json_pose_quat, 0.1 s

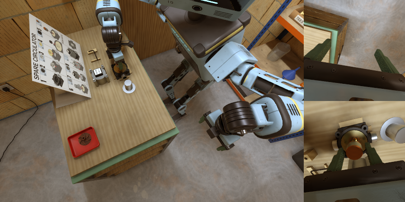R 478 -110 107, -1 0 -100, 1 100 0, 52. L 307 463 231, 0 0 -100, 0 100 0, 110. Base. Camera 589 470 838, -21 -36 -91, -89 46 3
{"right": {"position": [0.478, -0.110, 0.107], "rotation": [0.004, -0.007, -1.000, -0.001], "gripper": 0.052}, "left": {"position": [0.307, 0.463, 0.231], "rotation": [0.001, 0.000, 1.000, 0.000], "gripper": 0.110}, "base": [0.000, 0.000, 0.000]}

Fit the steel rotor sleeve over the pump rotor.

{"right": {"position": [0.478, -0.110, 0.123]}}
